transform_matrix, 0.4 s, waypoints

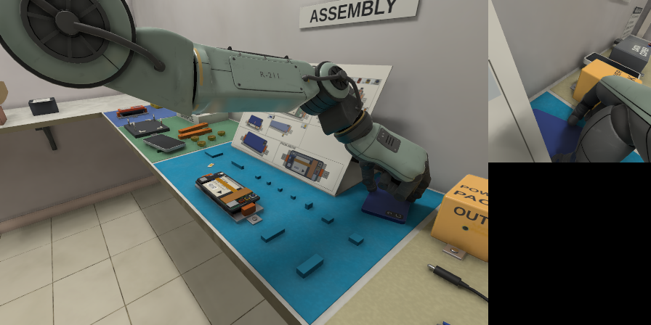R 791 47 24, 30 19 -93, 55 -83 1, 30, tips 20 23 149, 20 93 150, 8 52 78, -13 50 70. Camera 374 -263 301, 29 86 -43, 94 -34 -4
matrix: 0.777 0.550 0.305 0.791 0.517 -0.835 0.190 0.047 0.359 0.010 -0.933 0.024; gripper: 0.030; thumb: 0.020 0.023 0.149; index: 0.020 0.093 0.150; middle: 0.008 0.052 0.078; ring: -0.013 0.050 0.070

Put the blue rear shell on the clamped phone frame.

matrix: 0.777 0.550 0.306 0.789 0.517 -0.835 0.187 0.046 0.358 0.013 -0.934 0.032; gripper: 0.016; thumb: 0.021 0.041 0.146; index: 0.022 0.077 0.147; middle: 0.008 0.054 0.076; ring: -0.013 0.051 0.068
